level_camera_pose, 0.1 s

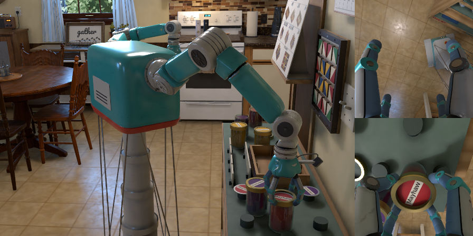R 283 575 988, 1 100 1, -74 1 -67, 66, tips 0 -41 123, 40 0 123, 0 39 123, -40 0 123. L -26 431 2066, 0 100 0, 88 0 -48, 126, tips 0 73 123, 73 0 123, 0 -73 123, -73 0 123. Base. Camera 687, -1 32 95, 100 2 0
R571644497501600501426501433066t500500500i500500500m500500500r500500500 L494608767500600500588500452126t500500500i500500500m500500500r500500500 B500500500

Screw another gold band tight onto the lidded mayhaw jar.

R571645497500600501405501467052t500512498i482500496m500483496r518500496 L494608766
